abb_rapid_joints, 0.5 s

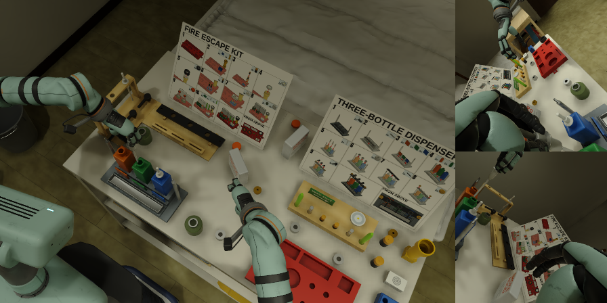R joints 57 94 -23 116 130 -63 7, 490 -250 263, 14 16 -98, 63 75 21, 60, tips 12 3 104, 20 75 106, 5 75 105. L joints 103 69 -60 110 135 -79 15, 469 85 290, 3 1 -100, -27 96 1, 5, tips 13 -29 104, 20 -47 105, 6 -47 106. Torso joints 170. Base. Camera 204 -406 1192, 38 25 -89, 54 -84 0
T_ROB_R: MoveAbsJ [56.5,94.4,-23.4,116.2,129.5,-63.2,7.0], vmax, fine, tool0;
T_ROB_R: g_MoveTo 60.1;
T_ROB_R: Set_thumb [12.4,2.7,104.3];
T_ROB_R: Set_index [20.3,75.5,105.6];
T_ROB_R: Set_middle [5.5,75.4,105.0];
T_ROB_L: MoveAbsJ [103.4,69.0,-59.6,110.2,134.6,-78.9,15.4], vmax, fine, tool0;
T_ROB_L: g_MoveTo 5.0;
T_ROB_L: Set_thumb [12.8,-29.2,104.4];
T_ROB_L: Set_index [20.1,-46.9,105.1];
T_ROB_L: Set_middle [6.0,-46.6,105.7];
Set_torso [169.8];
Set_base [0.0,0.0,0.0];

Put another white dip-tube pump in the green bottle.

T_ROB_R: g_MoveTo 60.4;
T_ROB_R: Set_thumb [12.8,2.2,104.4];
T_ROB_R: Set_index [20.3,75.6,105.6];
T_ROB_R: Set_middle [5.5,76.0,105.0];
T_ROB_L: MoveAbsJ [102.2,69.0,-59.9,111.2,132.9,-78.0,15.4], vmax, fine, tool0;
T_ROB_L: g_MoveTo 0.0;
T_ROB_L: Set_thumb [12.3,-38.6,101.4];
T_ROB_L: Set_index [18.9,-42.1,103.3];
T_ROB_L: Set_middle [5.5,-41.9,103.5];
Set_base [0.0,0.1,0.0];
